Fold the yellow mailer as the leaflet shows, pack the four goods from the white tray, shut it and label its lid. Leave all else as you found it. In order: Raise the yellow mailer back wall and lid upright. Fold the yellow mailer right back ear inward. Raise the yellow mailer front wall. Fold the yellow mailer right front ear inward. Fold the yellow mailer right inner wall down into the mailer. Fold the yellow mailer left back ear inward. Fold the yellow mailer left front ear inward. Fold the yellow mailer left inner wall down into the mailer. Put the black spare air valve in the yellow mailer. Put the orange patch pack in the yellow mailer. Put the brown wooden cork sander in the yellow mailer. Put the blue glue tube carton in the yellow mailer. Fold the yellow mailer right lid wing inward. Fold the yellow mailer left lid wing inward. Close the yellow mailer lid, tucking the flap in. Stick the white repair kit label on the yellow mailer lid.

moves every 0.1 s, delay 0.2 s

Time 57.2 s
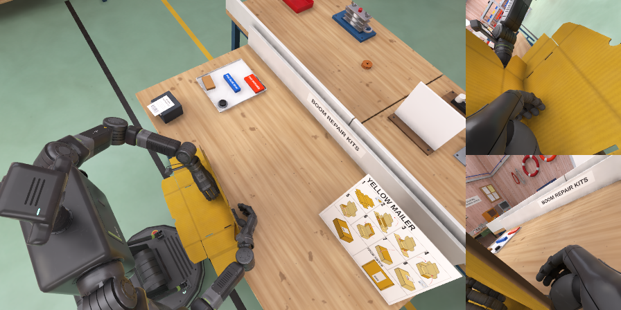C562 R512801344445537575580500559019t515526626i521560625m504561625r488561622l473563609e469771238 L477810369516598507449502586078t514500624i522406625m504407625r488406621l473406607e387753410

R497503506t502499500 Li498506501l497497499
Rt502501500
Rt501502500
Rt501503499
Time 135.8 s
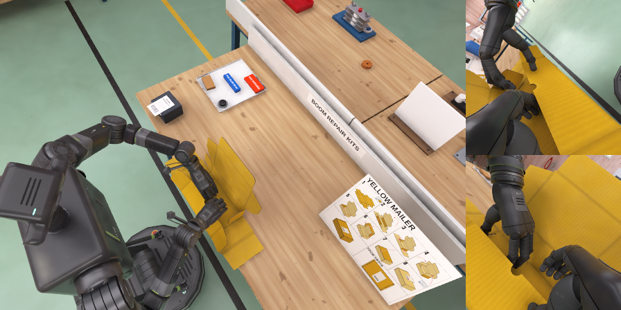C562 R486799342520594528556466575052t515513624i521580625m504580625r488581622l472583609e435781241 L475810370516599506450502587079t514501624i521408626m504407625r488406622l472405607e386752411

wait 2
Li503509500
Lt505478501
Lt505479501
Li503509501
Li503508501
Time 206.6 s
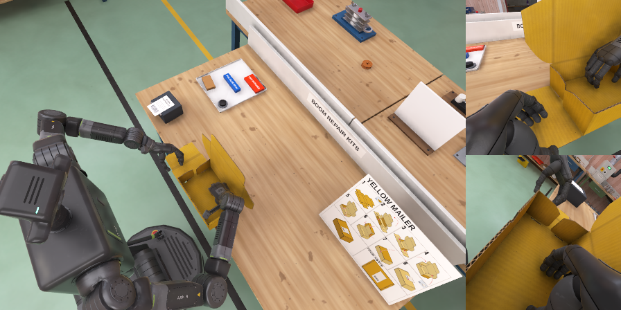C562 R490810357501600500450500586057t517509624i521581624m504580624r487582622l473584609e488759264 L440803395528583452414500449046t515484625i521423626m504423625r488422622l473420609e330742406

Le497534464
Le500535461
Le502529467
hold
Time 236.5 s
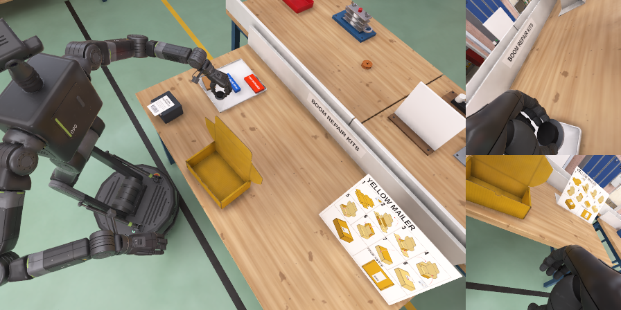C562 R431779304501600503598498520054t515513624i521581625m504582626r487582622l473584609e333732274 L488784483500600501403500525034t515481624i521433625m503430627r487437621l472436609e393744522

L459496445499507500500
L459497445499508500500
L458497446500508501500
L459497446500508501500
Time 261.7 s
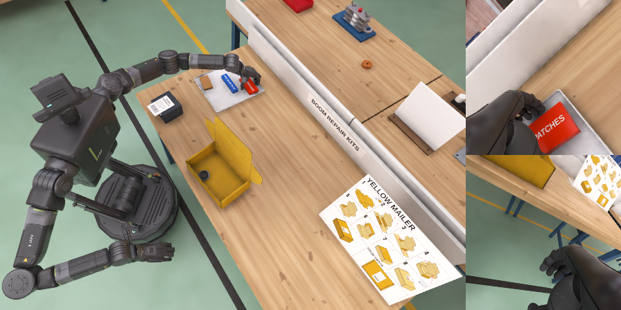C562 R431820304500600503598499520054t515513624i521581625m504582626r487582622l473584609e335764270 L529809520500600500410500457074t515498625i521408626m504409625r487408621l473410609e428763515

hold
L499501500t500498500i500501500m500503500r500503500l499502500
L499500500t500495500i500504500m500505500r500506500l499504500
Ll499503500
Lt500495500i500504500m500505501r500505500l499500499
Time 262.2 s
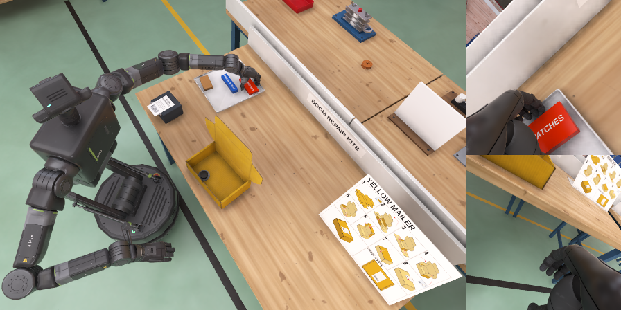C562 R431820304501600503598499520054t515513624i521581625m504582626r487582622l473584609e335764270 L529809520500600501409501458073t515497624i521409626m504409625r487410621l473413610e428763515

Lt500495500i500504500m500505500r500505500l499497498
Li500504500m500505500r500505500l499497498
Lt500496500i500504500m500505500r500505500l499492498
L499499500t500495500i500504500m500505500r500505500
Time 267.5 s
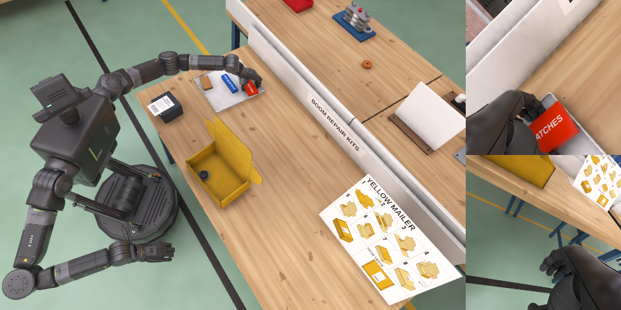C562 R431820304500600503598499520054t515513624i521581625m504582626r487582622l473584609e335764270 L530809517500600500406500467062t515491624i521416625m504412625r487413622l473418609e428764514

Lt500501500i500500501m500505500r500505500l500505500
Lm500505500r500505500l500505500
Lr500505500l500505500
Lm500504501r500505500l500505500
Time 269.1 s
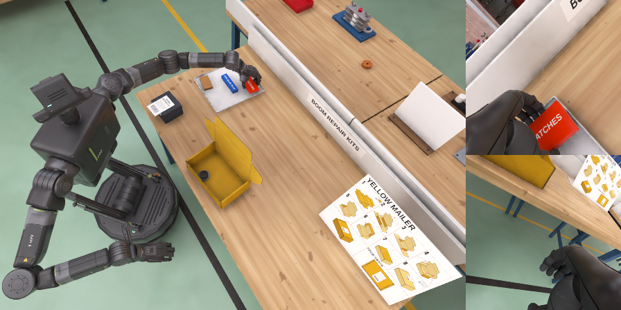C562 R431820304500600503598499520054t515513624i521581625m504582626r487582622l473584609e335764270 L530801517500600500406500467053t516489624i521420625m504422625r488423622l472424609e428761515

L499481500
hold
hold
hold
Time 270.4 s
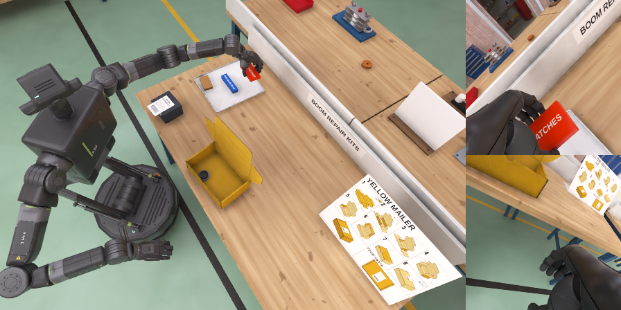C562 R431807304501600503598498520054t515513624i521581625m504582626r487582622l473584609e334754271 L529778517500600500406500467053t515489624i521420625m504422625r488423622l472424609e430748511

R499480499e499484503 L499480500e500482495
R499481499e499484503 L499480500e500482495
R499481500e499484503 L500480500e500481495
R499480500e500483502 L500479499e500481495
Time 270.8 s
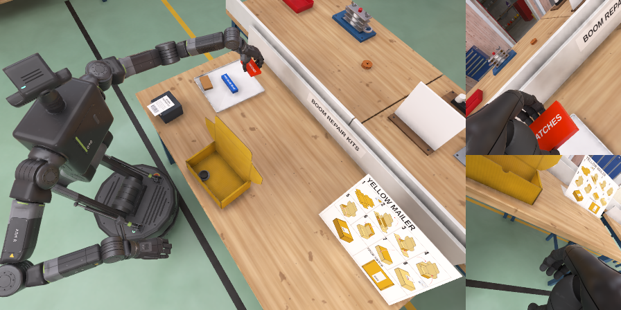C562 R431799304501600503598498520054t515513624i521581625m504582626r487582622l473584609e333748272 L529770517500600500406500467053t515489624i521420625m504422625r488423622l472424609e430741509

R499481500e500483502 L500480500e500482495
R499481500e500483502 L499480500e500482495
R500480500e500483502 L499480499e500481495
R500479500e500481502 L499479500e500480495
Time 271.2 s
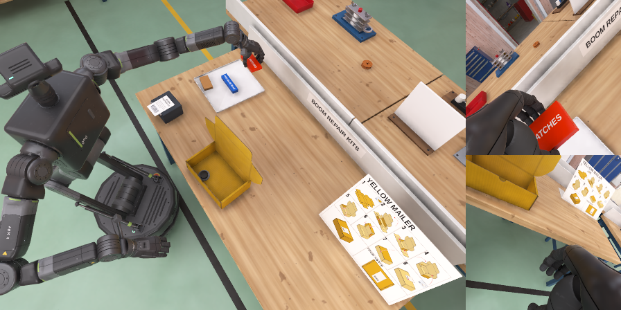C562 R431793304501600503598498520054t515513624i521581625m504582626r487582622l473584609e333743272 L529764517500600500406500467053t515489624i521420625m504422625r488423622l472424609e430735507

R500478500500500500500e501480502 L500478500e501479495
R499478500e500480501 L500478500e501480494
R499481499e500481501 L500481499e501482494
R499487499e500484502 L499487499e500487495
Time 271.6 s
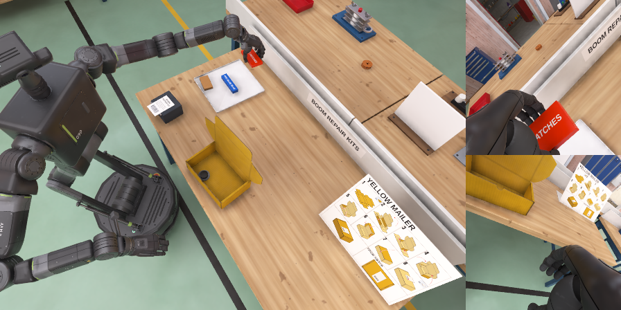C562 R432784304501600503598498520054t515513624i521581625m504582626r487582622l473584609e333734273 L530755517500600500406500467053t515489624i521420625m504422625r488423622l472424609e431725505

Le500495496
hold
hold
hold
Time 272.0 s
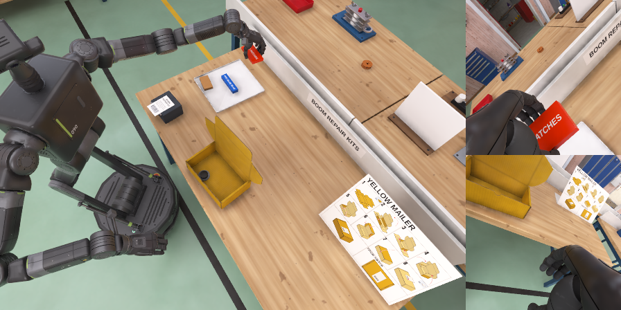C562 R432780303501600503598498520054t515513624i521581625m504582626r487582622l473584609e333730273 L530751517500600500406500467053t515489624i521420625m504422625r488423622l472424609e431722503

R499498500500500500500
hold
L491497492500502500500
L476496476500505500500
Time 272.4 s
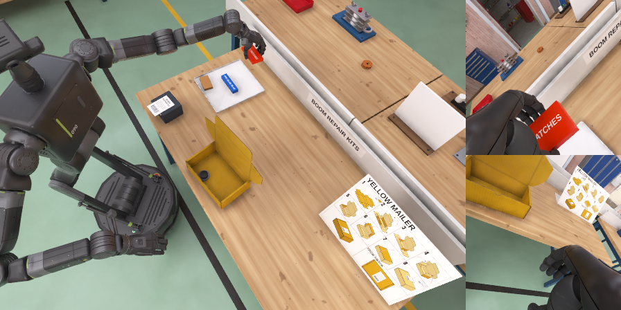C562 R432780304501600503598499520054t515513624i521581625m504582626r487582622l473584609e333730273 L530751517500600500406500467053t515489624i521420625m504422625r488423622l472424609e431722503

L462497462500508500500
L456496456500509500500
L455496455500509501500
L455496454500509501500
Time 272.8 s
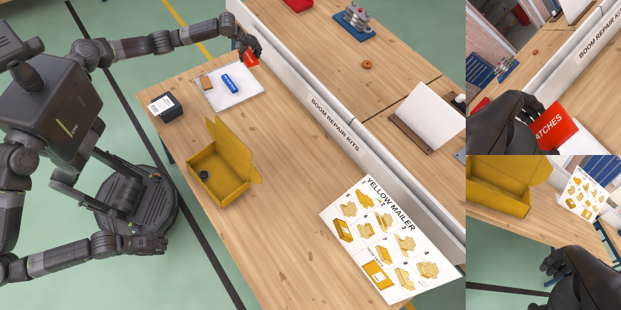C562 R432780304501600503598499520054t515513624i521581625m504582626r487582622l473584609e333730273 L520750507501600500403501474053t515489624i521420625m504422625r488423622l472424609e422730511

L456497454500510501500
L456497455500510501500
L456497455499510501500
L456496455499510501500
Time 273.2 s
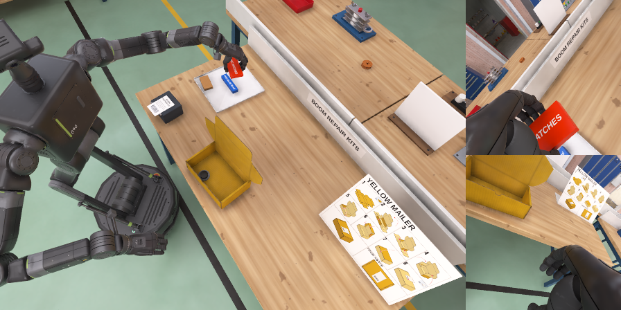C562 R431780304501600503598499520054t515513624i521581625m504582626r487582622l473584609e333730273 L503749488501600501401501487053t515489624i521420625m504422625r488423622l472424609e413734516

L456496455499510501500
L456496454500509501500
L456497454500509501500
L457497455499510500500e503505494
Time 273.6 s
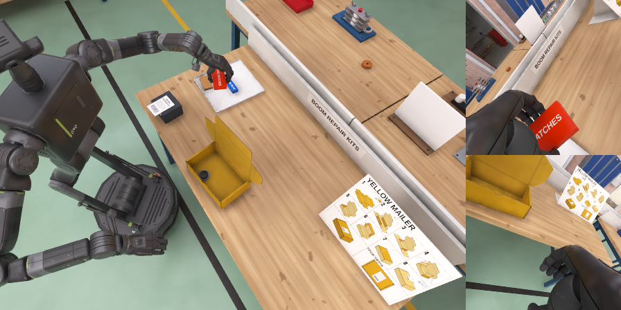C562 R431780304501600503598499520054t515513624i521581625m504582626r487582622l473584609e333730273 L486748470500600501400500500053t515489624i521420625m504422625r488423622l472424609e410736517

L456497455499510501500
L456497455500510501500
L458497455500510500500e514507482
L461498455500510500500e518495486
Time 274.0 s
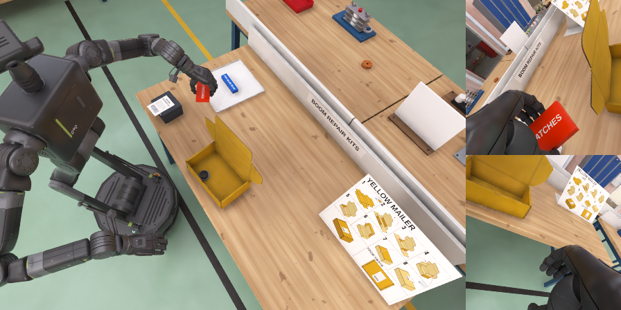C562 R431780304501600503598499520054t515513624i521581625m504582626r487582622l473584609e333730273 L469747452500600500401500513053t515489624i521420625m504422625r488423622l472424609e412739514

L467500455499510501500e522491484
L475503456500510501500e524497477
L485507458500511501500e521501475
L495510458500512501500e519502474
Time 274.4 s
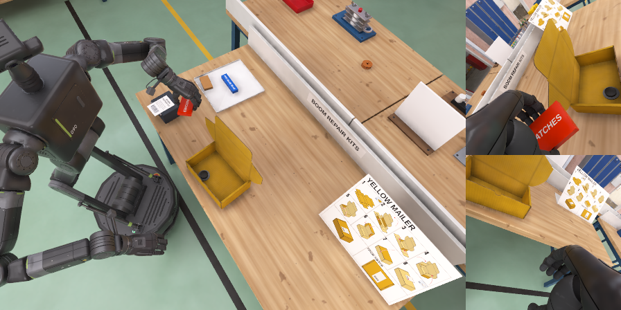C562 R431780303501600503598499520054t515513624i521581625m504582626r487582622l473584609e333730273 L455747434501600501403500526053t515489624i521420625m504422625r488423622l472424609e420738506

L506514458499512500500e514506474
L515518459499512500500
L524521460499513500500
L532524461500514500500
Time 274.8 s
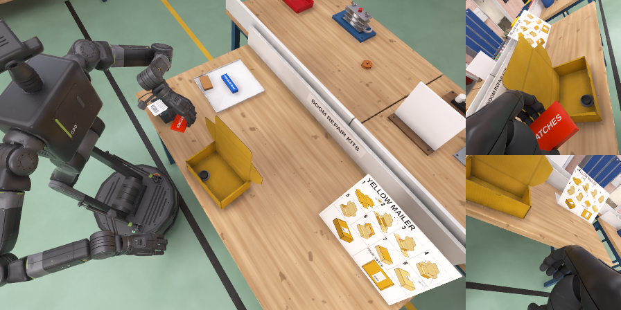C562 R431780303501600503598499520054t515513624i521581625m504582626r487582622l473584609e333730273 L455752417500600501409500541053t515489624i521420625m504422625r488423622l472424609e427740495

L538526461500514500500e507512470
L539526461499514500500
L539527461499514500500
L539526462499514499500
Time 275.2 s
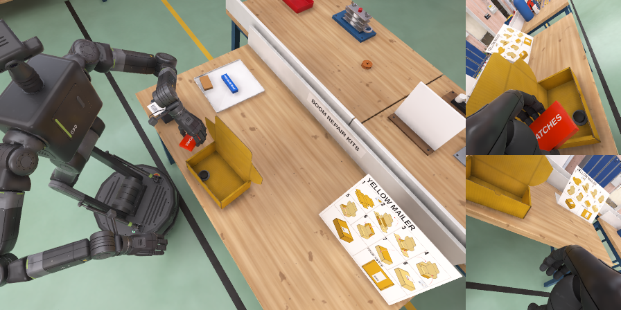C562 R431780303501600503598499520054t515513624i521581625m504582626r487582622l473584609e333730273 L467762401499600501418499557053t515489624i521420625m504422625r488423622l472424609e430744484

L540526462499514499500
L539525462499513499500
L536525466499512499500
L527525475499509499500
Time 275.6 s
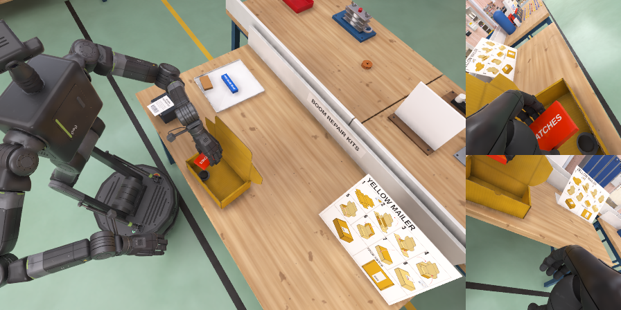C562 R431780303501600503598499520054t515513624i521581625m504582626r487582622l473584609e333730273 L483773385499600501431498572053t515489624i521420625m504422625r488423622l472424609e435744469

L517520486499506499500
L507510495
L502502500
hold
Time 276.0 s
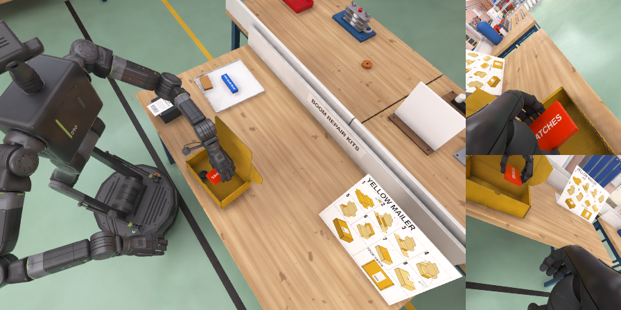C562 R432780303501600503598499520054t515513624i521581625m504582626r487582622l473584609e333730273 L493782375499600501440499580053t515489624i521420625m504422625r488423622l472424609e436743459

hold
hold
hold
L500498502
L500498503
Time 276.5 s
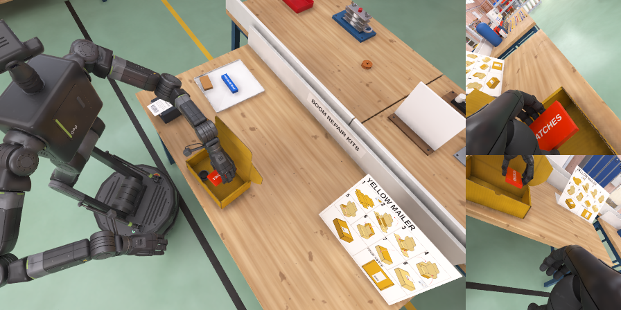C562 R432780303501600503598499520054t515513624i521581625m504582626r487582622l473584609e333730273 L493783375500600501440499580053t515489624i521420625m504422625r488423622l472424609e436743459

hold
hold
hold
L501516502
L502533502
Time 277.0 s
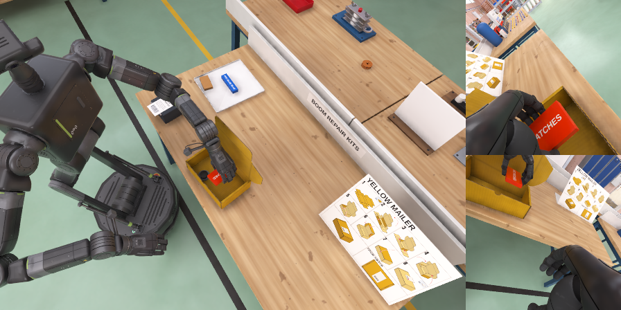C562 R432780303501600503598499520054t515513624i521581625m504582626r487582622l473584609e333730273 L493783376500600501440499580053t515489624i521420625m504422625r488423622l472424609e436743460

L502544503
L503541503
L502537504
L501534504
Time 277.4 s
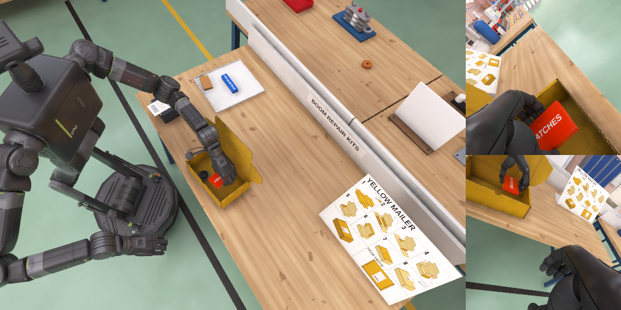C562 R432780303501600503598499520054t515513624i521581625m504582626r487582622l473584609e333730273 L494795376500600501440499580053t515489624i521420625m504422625r488423622l472424609e433748458

L501528503
L500520501
L500510501
hold
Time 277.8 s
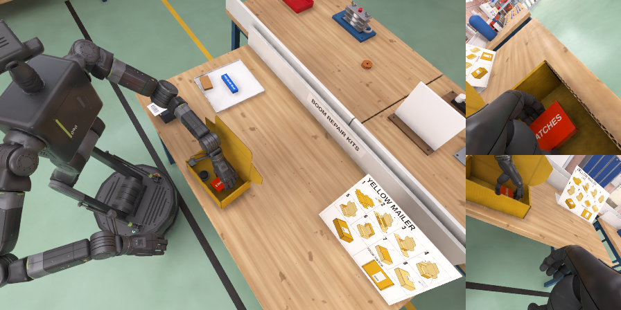C562 R432780303501600503598499520054t515513624i521581625m504582626r487582622l473584609e333730273 L495809377500600501440499580053t515489624i521420625m504422625r488423622l472424609e430751455

Li499505500m501504500
hold
hold
Lt500493500i500503500m500502500r500501500
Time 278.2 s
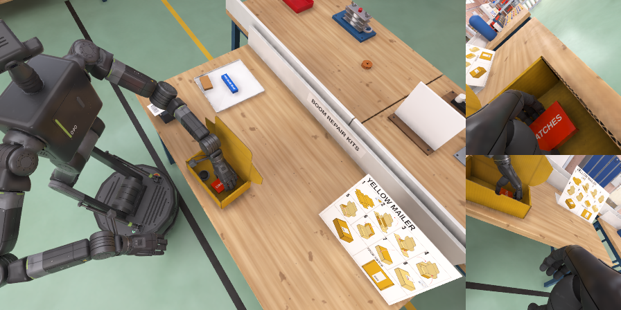C562 R431780303501600503598499520054t515513624i521581625m504582626r487582622l473584609e333730273 L495810377500600500440500580053t515489624i521420625m504422625r488423622l472424609e430751455

Lt499500500i501500500m499500500r500501500
Lt500501500i500499500m500499500r500499500l500499500
Lt500501500i500498500m500498500r500498500l500498500
Lt500501500i500497500m500497500r500497500l500497500
Lt500502500i500497500m500496500r500497500l500496500
L499502502t500507500i500491500m500489500r500489500l500489500
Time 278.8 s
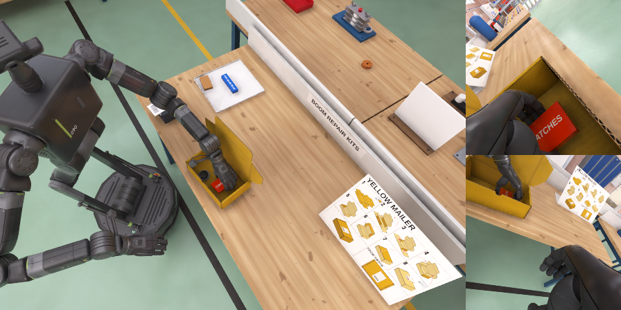C562 R431780303501600503598499520054t515513624i521581625m504582626r487582622l473584609e333730273 L495810377501600500440500580057t515492624i521419625m504421625r488422622l472423609e430751455

Li500490500m500488500l501490500
Lt500506500i500490500m500489500
Lt500499500i500493500m500493500
L499499502l500498499
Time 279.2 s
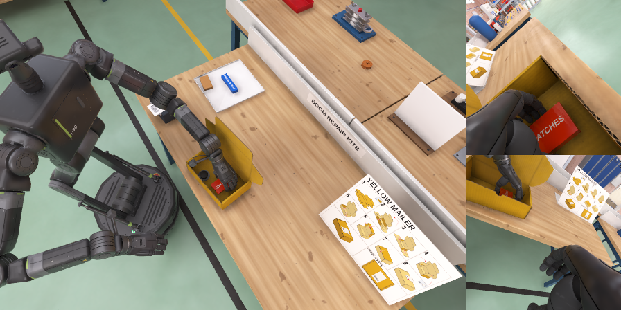C562 R431780303501600503598499520054t515513624i521581625m504582626r487582622l473584609e333730273 L495810377500600500440500580071t515498625i521412625m504411625r488412622l473412609e430751455

L499494502i500499500m500498501
L499483500t500488500i500508500m500505500
L498466499t501477499i499515500m500510500
L494452500500499500500t501472497i499517499m500511499e510487513
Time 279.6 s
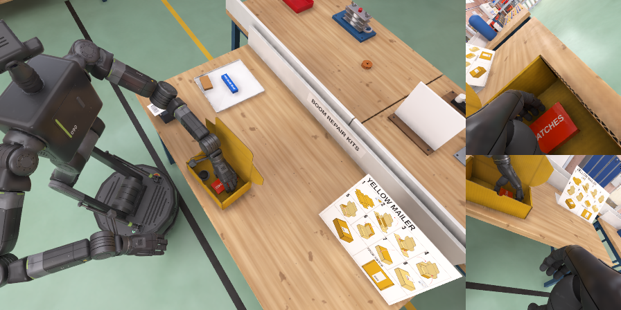C562 R432780303501600503598499520054t515513624i521581625m504582626r487582622l473584609e333730273 L495809377500600501440500580074t515496625i521408625m504407625r488411622l473410608e431751455

L489444502500498500500t499509500i500496500m500499500l500502501
L480450512500495500500
L470464527500491500500t499520501l500501501
L461480542500487501500l500498500
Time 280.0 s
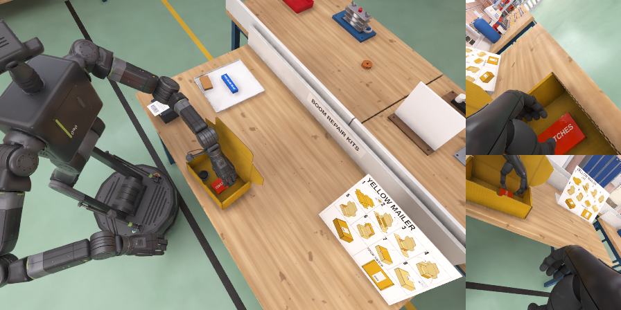C562 R432780303501600503598499520054t515513624i521581625m504582626r487582622l473584609e333730273 L492790377500600501438500579050t515482625i521418626m504414625r488411622l473410609e434747462

L456490550500485501500
L453495554500484501500
L452496555500484501500
L453497555500483501500
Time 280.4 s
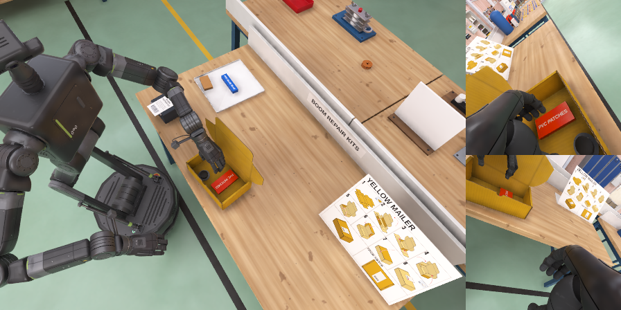C562 R431780303501600503598499520054t515513624i521581625m504582626r487582622l473584609e333730273 L477782393501600500425500566068t515495625i521411626m504411625r488411622l473409609e426751482

L454497555500483501500
L458497557501483501500
L466497559501483501500e469484551
L477498562501483501500
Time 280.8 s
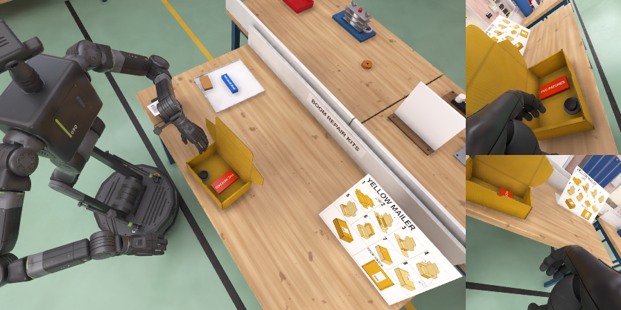C562 R431780303501600503598499520054t515513624i521581625m504582626r487582622l473584609e333730273 L458781414501600500412501548068t515495625i521411626m504411625r488411622l473409608e412752502

L488499565500483500500
L499500567500483500500
L507500569501483501500
L513500569501484501500
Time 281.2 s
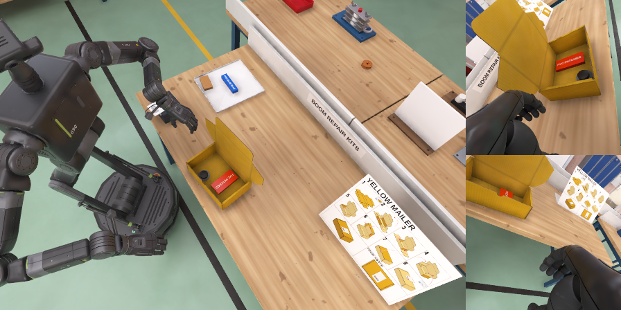C562 R431780303501600503598499520054t515513624i521581625m504582626r487582622l473584609e333730273 L450780438501600500403501526068t515495625i521411626m504411625r488411622l473409608e399739522

L516501570500483500500
L518502570500483500500
L519502568500483500500
L520502568501483500500
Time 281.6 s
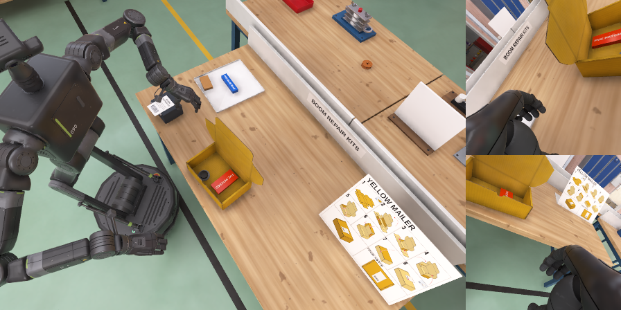C562 R431780304501600503598499520054t515513624i521581625m504582626r487582622l473584609e333730273 L454780466500600500400500503068t515495625i521411626m504411625r488411622l473409608e391711535

L521503568501483500500
L521503568500483500500e497466498
L521503568500483500500
L520504566500484500500
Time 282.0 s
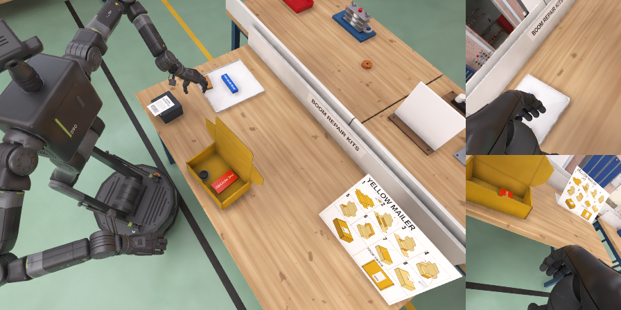C562 R431780304501600503598499520054t515513624i521581625m504582626r487582622l473584609e333730273 L461782493500600500402500480068t515495625i521411626m504411625r488411622l473409608e390690536

L518506562501485500500
L514511549501488500500
L509518529501492500500
L504519511
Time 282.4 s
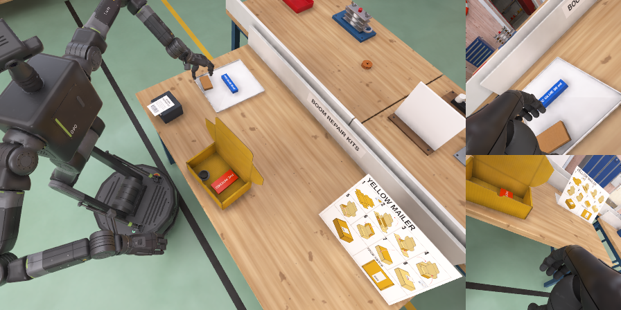C562 R431780304501600503598499520054t515513624i521581625m504582626r487582622l473584609e333730273 L469784519500600500409500459068t515495625i521411626m504411625r488411622l473409608e389688536

L502511502
hold
hold
hold
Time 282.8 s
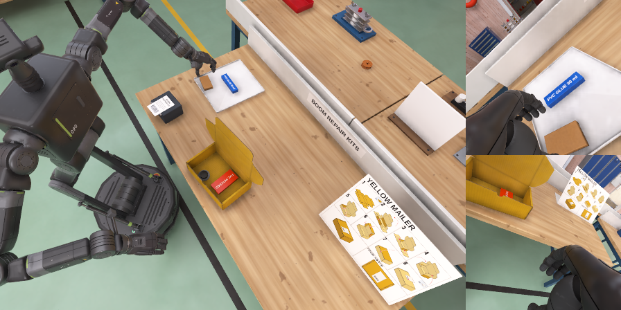C562 R431780304501600503598499520054t515513624i521581625m504582626r487582622l473584609e333730273 L470790525500600500411500455068t515495625i521411626m504411625r488411622l473409608e390694536

hold
L500499499
L501499498
hold
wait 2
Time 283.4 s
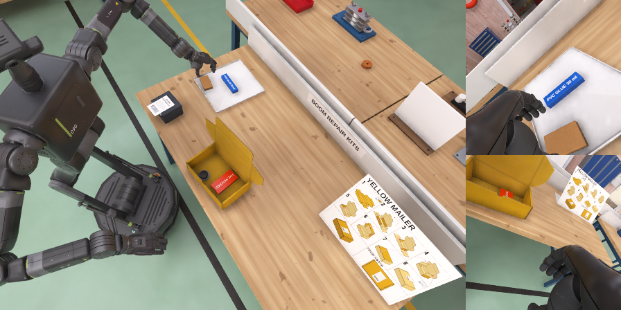C562 R431780304501600503598499520054t515513624i521581625m504582626r487582622l473584609e333730273 L470790524500600501411500455068t515495625i521411626m504411625r488411622l473409608e390694536

hold
Le497504501
hold
Le495505502
hold
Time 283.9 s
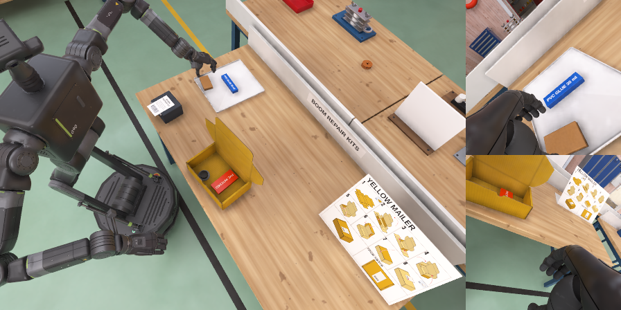C562 R431780304501600503598499520054t515513624i521581625m504582626r487582622l473584609e333730273 L470790524500600501411500455068t515495625i521411626m504411625r488411622l473409608e389695537

Le496506502
hold
hold
Re500499500 Le497504501
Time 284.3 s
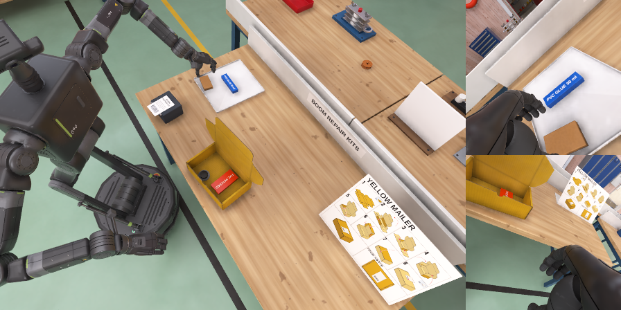C562 R431780304501600503598499520054t515513624i521581625m504582626r487582622l473584609e333730273 L470790524500600500411500455068t515495625i521411626m504411625r488411622l473409608e388697537

hold
hold
Re499500500 Le497504501
hold
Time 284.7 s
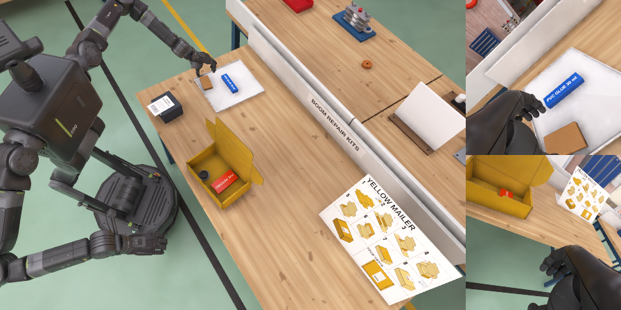C562 R431779304501600503598499520054t515513624i521581625m504582626r487582622l473584609e333730273 L470790524500600501411500455068t515495625i521411626m504411625r488411622l473409608e387698537

hold
Re499500500 Le497504501
hold
hold
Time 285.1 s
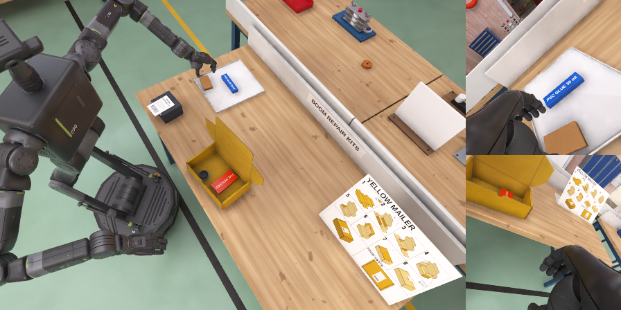C562 R431780304501600503598499520054t515513624i521581625m504582626r487582622l473584609e333730273 L470790524500600501411500455068t515495625i521411626m504411625r488411622l473409608e386699538

Re499500500 Le497504501
hold
hold
Re500500500 Le497504501
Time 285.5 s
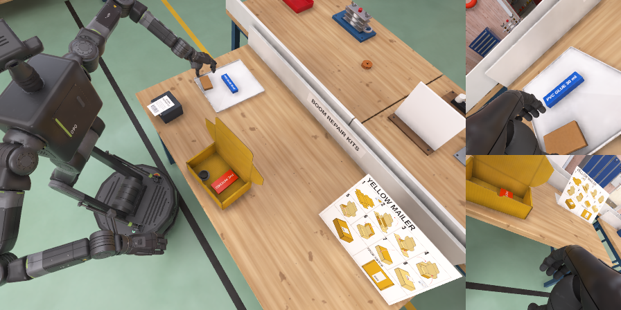C562 R431780304501600503598499520054t515513624i521581625m504582626r487582622l473584609e333730273 L470790524500600501411500455068t515495625i521411626m504411625r488411622l473409608e385700538

hold
Le496505500
hold
Re500501501 Le496506501
